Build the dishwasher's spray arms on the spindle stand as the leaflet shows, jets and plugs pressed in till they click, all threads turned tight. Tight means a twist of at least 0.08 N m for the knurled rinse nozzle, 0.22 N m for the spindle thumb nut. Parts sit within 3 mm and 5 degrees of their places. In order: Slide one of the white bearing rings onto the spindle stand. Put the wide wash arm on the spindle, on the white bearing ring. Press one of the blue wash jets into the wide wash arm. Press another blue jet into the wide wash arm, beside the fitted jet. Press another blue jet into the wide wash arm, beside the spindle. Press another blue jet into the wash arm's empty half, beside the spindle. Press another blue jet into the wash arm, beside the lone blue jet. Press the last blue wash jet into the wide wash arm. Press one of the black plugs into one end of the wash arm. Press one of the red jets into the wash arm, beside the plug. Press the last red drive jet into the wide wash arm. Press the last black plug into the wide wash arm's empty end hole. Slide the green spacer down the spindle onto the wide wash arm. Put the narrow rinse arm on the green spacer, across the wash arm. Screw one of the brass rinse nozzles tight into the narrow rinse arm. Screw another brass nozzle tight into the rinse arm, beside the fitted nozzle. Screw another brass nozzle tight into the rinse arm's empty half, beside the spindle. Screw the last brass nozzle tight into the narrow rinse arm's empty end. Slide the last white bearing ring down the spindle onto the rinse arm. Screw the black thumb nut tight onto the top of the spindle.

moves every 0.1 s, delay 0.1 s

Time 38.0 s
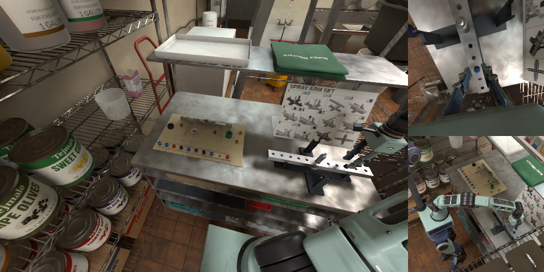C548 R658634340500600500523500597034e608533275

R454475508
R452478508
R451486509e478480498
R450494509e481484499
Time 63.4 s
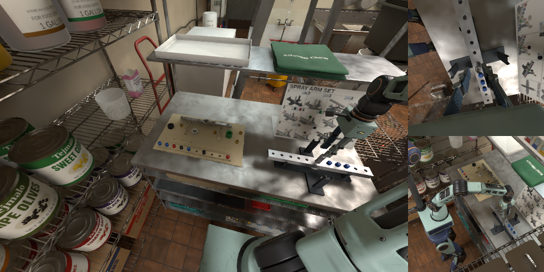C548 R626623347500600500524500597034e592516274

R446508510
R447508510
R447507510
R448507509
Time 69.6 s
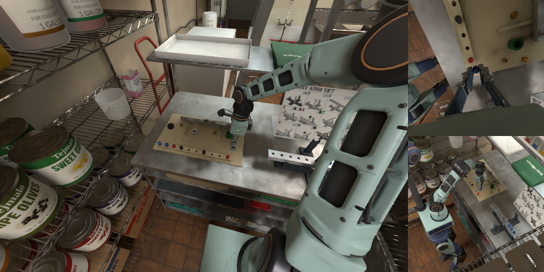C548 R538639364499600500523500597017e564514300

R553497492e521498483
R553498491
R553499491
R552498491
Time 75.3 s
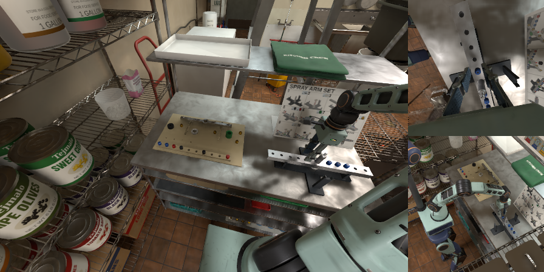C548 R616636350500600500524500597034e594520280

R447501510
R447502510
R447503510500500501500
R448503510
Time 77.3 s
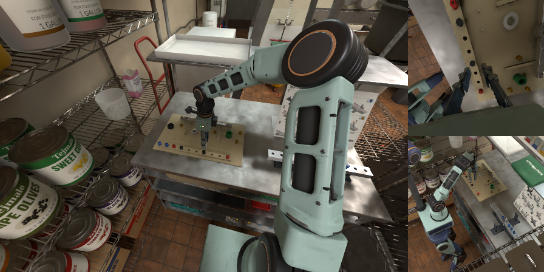C548 R499642372501600499524500597034e547522315

R447502510
R448503510
R448503510
R447503510500499501500
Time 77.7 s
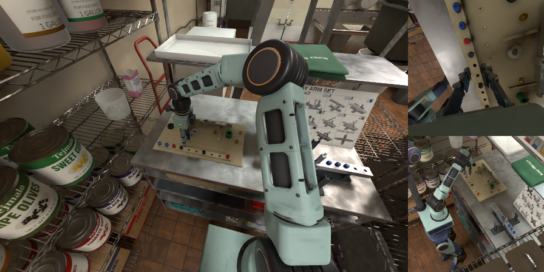C548 R476643377501600499524500597034e533530322

R448503509
R451502509
R463502507
R477502504
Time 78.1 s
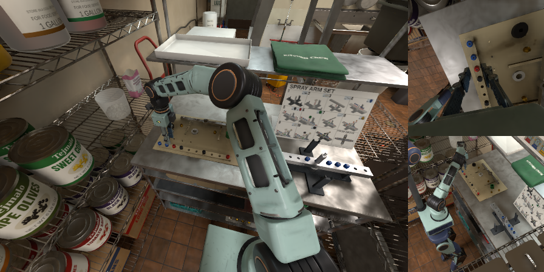C548 R454644381500600499523501597034e517542327

R490500502
hold
hold
hold
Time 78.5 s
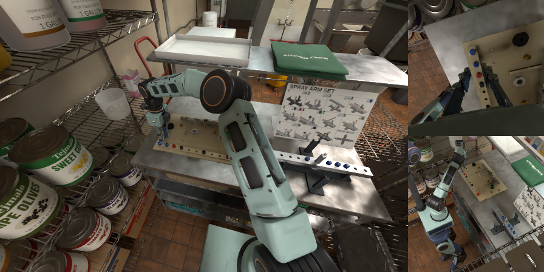C548 R450644381500600499523501597034e512545327

hold
R500508500
R500517501
R500522501
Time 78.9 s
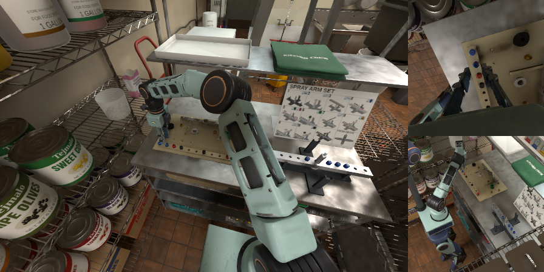C548 R450646381500600499523501597034e512545328

R500521500
R500517499e501508504
R500512500e502506503
Re501503501
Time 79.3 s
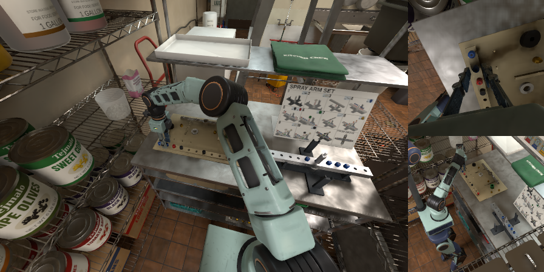C548 R450655381500600499523501597034e512550329

R500502500
hold
R500500500
R500500500501500500466
hold
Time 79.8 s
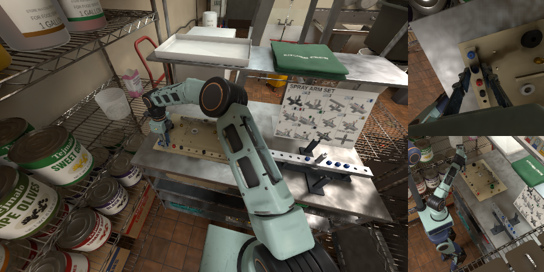C548 R450655381500600499523501597034e512550330

R500500500500500500500
hold
R500500500
hold
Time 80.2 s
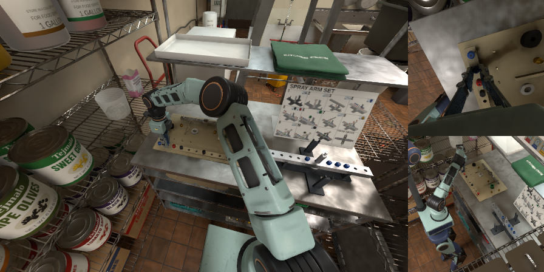C548 R450655382500600500523500597018e512550330

hold
hold
R500486500
R503473499
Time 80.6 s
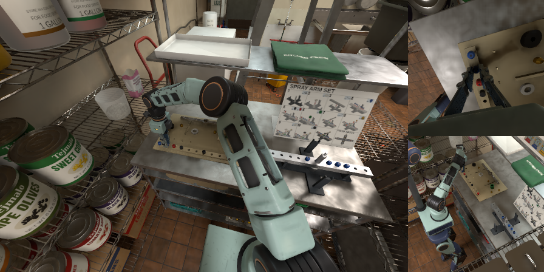C548 R450655381500600500523500597017e512550330

R518474496
R533484494
R545491493
R550495491
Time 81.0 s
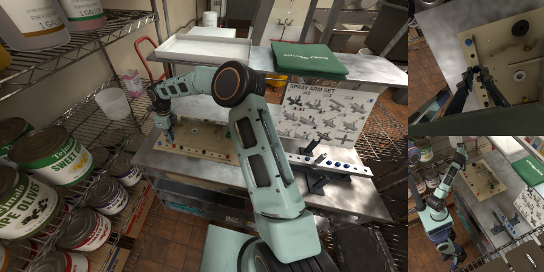C548 R460645380500600501523499597017e519541327

R551497490
R551496491e535481490
R551496491
R552497491
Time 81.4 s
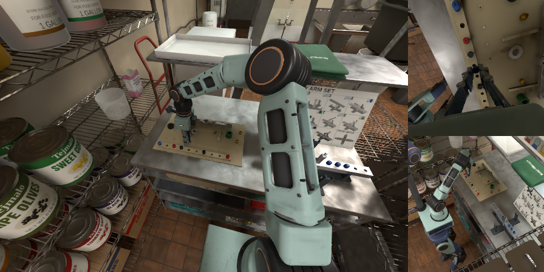C548 R483644375499600501523500597017e534530322

R551497490
R552496491
R552496491
R552496490
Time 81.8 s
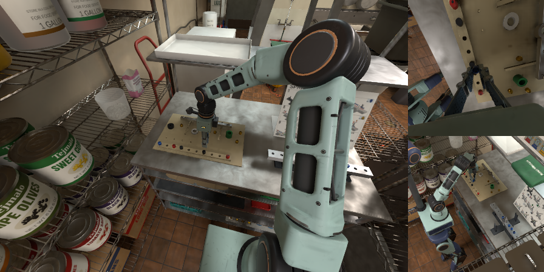C548 R505642371499600501523500597017e548522315

R552496490
R552496491
R552497491e525493482
R552497491e524494482
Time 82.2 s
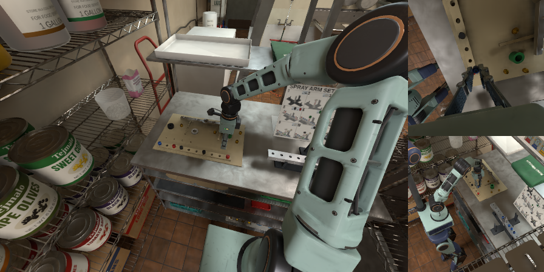C548 R528640367499600500523500597017e559517306

R552497491e521494481
R553496490e520495481
R552496490e519496482
R552497491e518497483
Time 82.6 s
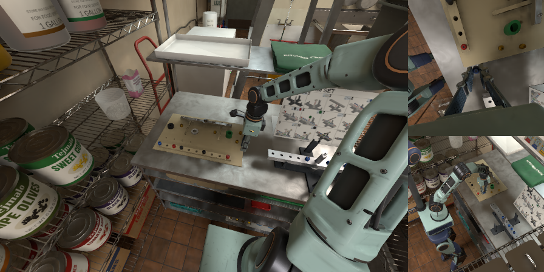C548 R551639363499600500523500597017e569514297

R551497491e517499484
R551496491e517500484
R552496491e517501485
R552498491500500499500e517503486
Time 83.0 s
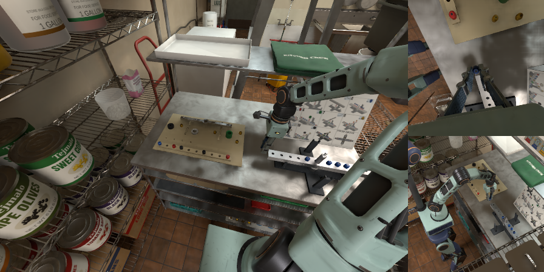C548 R574637359499600500523500597017e577514290

R552499491e517505487
R551499491e518506489
R550499491
R547499491
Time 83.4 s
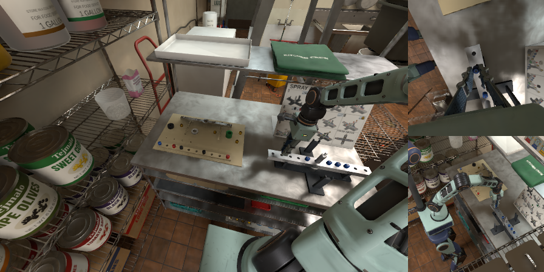C548 R596637354499600500523500597017e585516284

R536499493
R522500497
R510500499
R503500499
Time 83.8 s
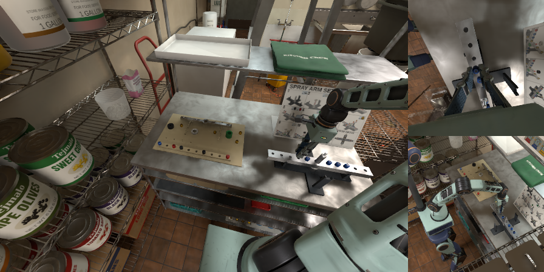C548 R610636352499600500523500597017e591518281

hold
hold
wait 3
R504504500
R508508499
